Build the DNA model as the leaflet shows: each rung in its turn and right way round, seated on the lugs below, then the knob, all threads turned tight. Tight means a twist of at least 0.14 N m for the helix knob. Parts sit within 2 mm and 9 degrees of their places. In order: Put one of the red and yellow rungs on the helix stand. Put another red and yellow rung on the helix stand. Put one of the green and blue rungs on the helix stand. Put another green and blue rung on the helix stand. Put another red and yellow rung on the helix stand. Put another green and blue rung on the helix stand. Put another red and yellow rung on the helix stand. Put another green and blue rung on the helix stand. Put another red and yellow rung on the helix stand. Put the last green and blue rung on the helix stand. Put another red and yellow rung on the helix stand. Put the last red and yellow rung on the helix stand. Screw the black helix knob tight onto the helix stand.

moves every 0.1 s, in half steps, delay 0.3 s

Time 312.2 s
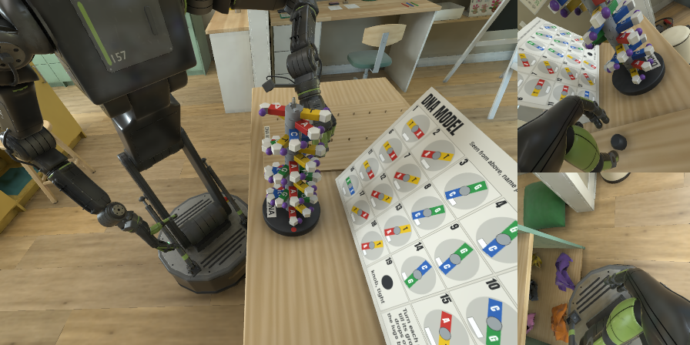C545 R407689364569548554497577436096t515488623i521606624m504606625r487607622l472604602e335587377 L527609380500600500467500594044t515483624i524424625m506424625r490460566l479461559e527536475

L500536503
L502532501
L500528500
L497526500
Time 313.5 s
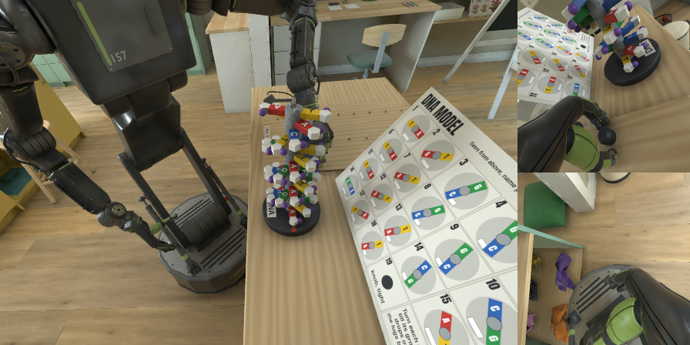C545 R407689364569548554497577436096t515488623i521606624m504606625r487607622l472604602e335587377 L527620381500600500467500594032t515477625i524429625m506430625r490460566l479461559e527541473

L500496500t501483495i499509498m500509497r500500497
L500482500m500509497r500500497l501500497
L500462497r500500497
L498438496t501484495i499508498r500500497l501499498
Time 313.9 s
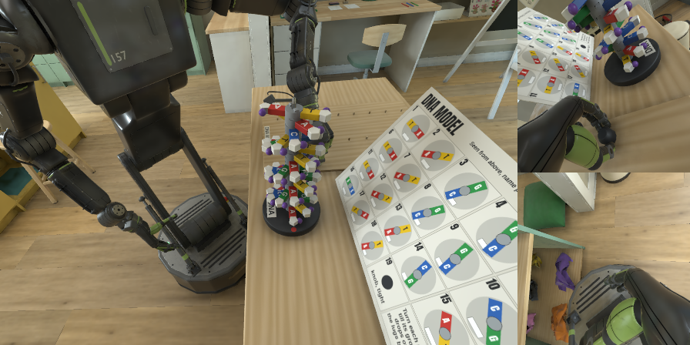C545 R407689364569548554497577436096t515488623i521606624m504606625r487607622l472604602e335587377 L527620381500600500467500594020t516469623i523434625m506434625r490460564l479460558e527541473

L498418493r500500497l500500498
L496402489t501483495m499509497l500500498
L495396482r500499497l500500498e507464498
L494394479t501482494i499509498l500499498e508468494
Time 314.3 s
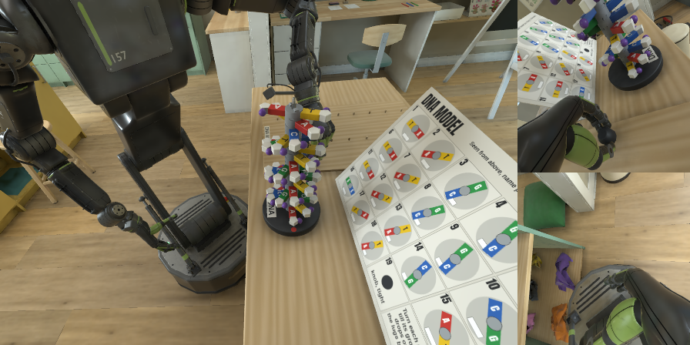C545 R407689364569548554497577436096t515488623i521606624m504606625r487607622l472604602e335587377 L527612380500600500467500594020t516470624i524435625m506435625r490460561l479460555e527538475

L494394476e511468488
L494394476e511470481
L494394476i498509497m500510496r500499499l500499499
L491394476
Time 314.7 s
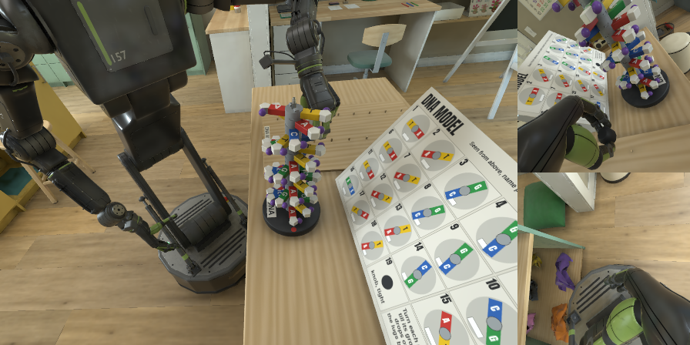C545 R407689364569548554497577436096t515488623i521606624m504606625r487607622l472604602e335586377 L526591378501600500467500594019t516469624i524435625m505435625r490459557l479460552e528531475

L493394475t501484495m500509497r499498499
L492394472
L492396467
L489402458500500503500
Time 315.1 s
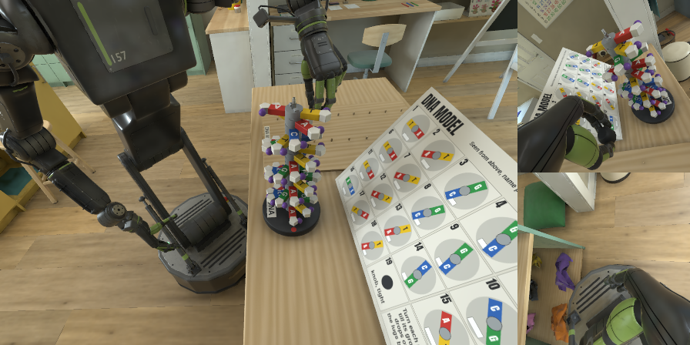C545 R407689364569548554497577436096t515488623i521606624m504606625r487607622l472604602e335587377 L525568373501600500467500594019t515469624i524435625m505435625r490458556l478458551e530525471

L486412446
L482442426e513468413
L478472409e508474400
L477496408e502484406
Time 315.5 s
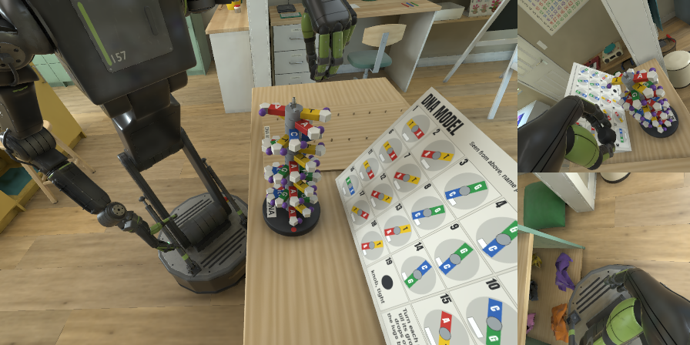C545 R407689364569548554497577436096t515488623i521606624m504606625r487607622l472604602e335587377 L523547366500600500467500594019t515469624i524435625m505435625r490457556l478458551e534519460

L479508415
L484510433
L488508453
L494504476
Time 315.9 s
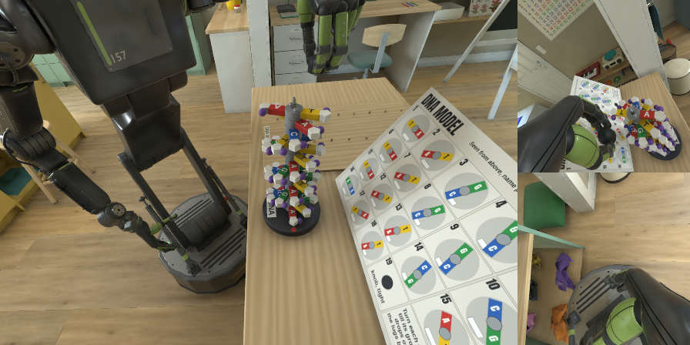C545 R407689364569548554497577436096t515488623i521606624m504606625r487607622l472604602e335586377 L519539349499600501467499594019t515469624i524435625m505435625r490457556l478458551e535513440

L497500495
hold
hold
L499498502
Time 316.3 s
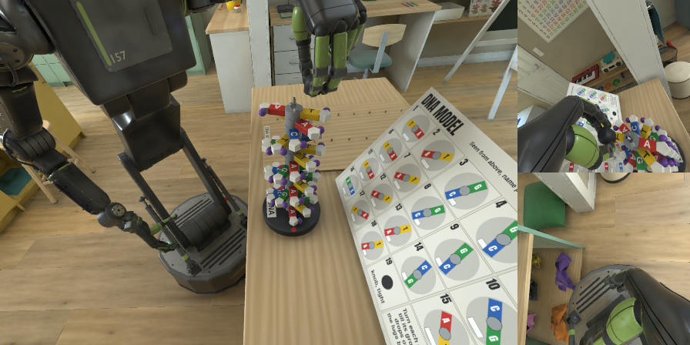C545 R407689364569548554497577436096t515488623i521606624m504606625r487607622l472604602e335586377 L517541337500600501467499594019t515469624i524435625m505435625r490457556l478458551e534513430

hold
hold
L497498503
hold
hold
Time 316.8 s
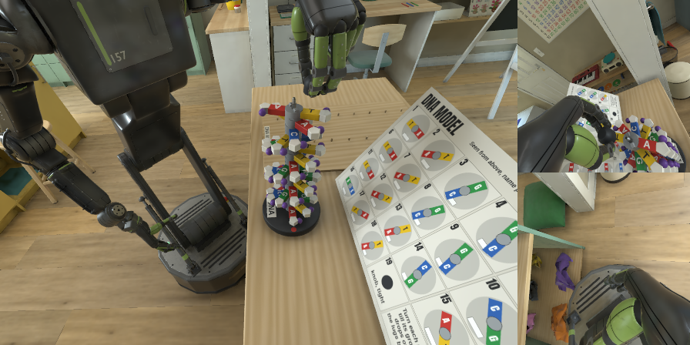C545 R407689364569548554497577436096t515488623i521606624m504606625r487607622l472604602e335586377 L516541337500600500467500594019t515469624i524435625m505435625r490457556l478458551e534513430

hold
L497498503
L493500502
L490500502
L487500502
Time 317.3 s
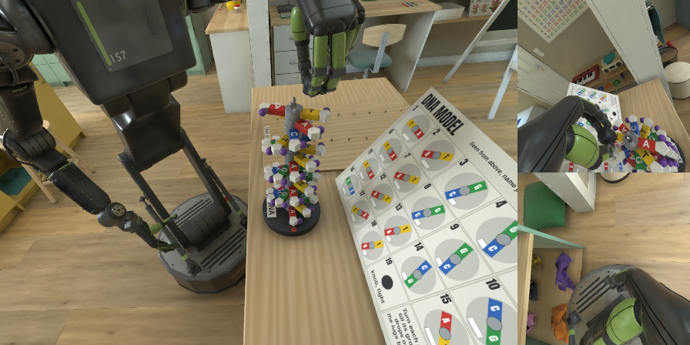C545 R407689364569548554497577436096t515488623i521606624m504606625r487607622l472604602e335586377 L516541338500600500467500594019t515469624i524435625m505435625r490457556l478458551e534513430

L487500502
L489500501
L490500502
L489500504
